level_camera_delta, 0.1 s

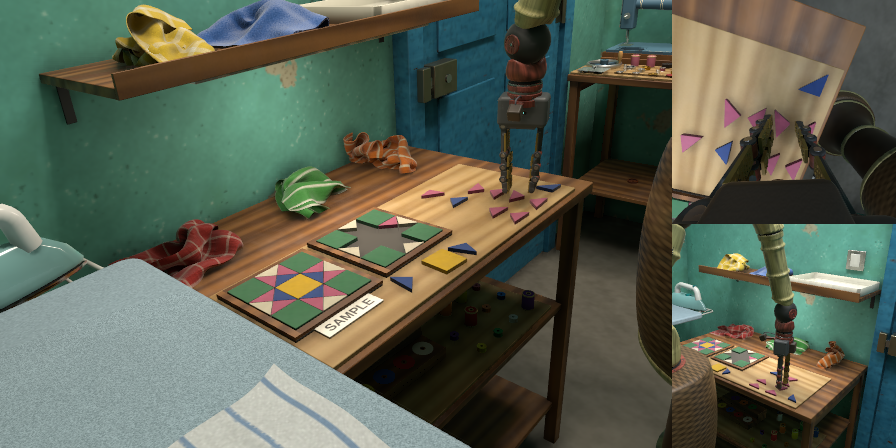R 337 465 1114, 0 100 0, 91 0 -42, 35. Camera 1273, -4 43 90, 100 9 0

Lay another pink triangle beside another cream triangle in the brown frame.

R500511500500500500500
